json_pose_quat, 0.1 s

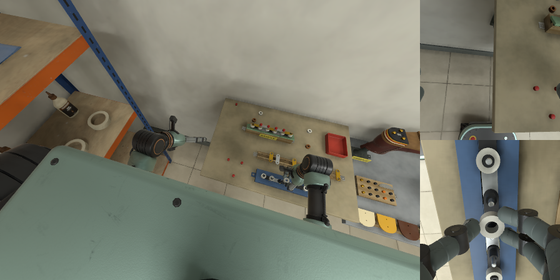R 384 -286 930, 1 0 -100, 100 0 1, 17, tips 0 -18 145, 12 16 147, -12 17 147. L 393 204 1095, 60 -17 -78, -2 -98 20, 126, tips 0 75 145, 12 -74 147, -12 -74 147. Base. Camera 112 18 1687, 44 13 -89, 29 -96 0
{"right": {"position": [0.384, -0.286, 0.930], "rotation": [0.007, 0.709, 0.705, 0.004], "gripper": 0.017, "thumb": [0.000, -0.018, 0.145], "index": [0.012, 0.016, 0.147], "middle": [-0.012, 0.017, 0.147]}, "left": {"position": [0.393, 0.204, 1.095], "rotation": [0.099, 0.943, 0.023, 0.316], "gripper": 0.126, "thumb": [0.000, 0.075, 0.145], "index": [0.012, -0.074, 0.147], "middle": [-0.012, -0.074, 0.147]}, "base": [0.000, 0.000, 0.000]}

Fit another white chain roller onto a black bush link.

{"right": {"position": [0.384, -0.284, 0.929], "rotation": [0.013, 0.709, 0.705, 0.012], "gripper": 0.002, "thumb": [0.000, -0.013, 0.143], "index": [0.012, 0.013, 0.146], "middle": [-0.012, 0.013, 0.145]}, "left": {"rotation": [0.098, 0.944, 0.023, 0.315]}}
